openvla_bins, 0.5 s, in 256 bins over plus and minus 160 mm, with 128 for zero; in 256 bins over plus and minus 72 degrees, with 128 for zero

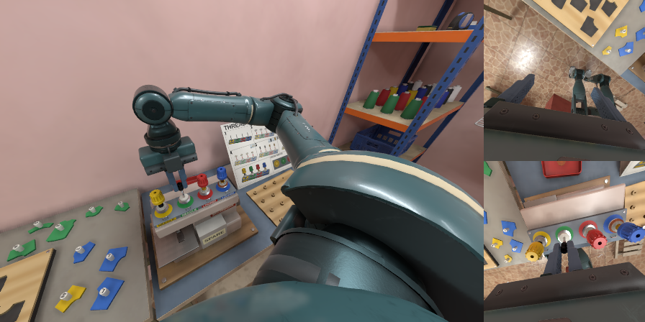R -164 62 426, 1 80 60, 86 -31 41, 13. L -436 277 11, 0 80 60, 63 -47 62, 110. Base. Head -51 37. Camera 1340, 0 -80 -60

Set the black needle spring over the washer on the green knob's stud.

128 146 142 128 127 129 21 128 128 128 128 128 128 255 128 128 128 128 128
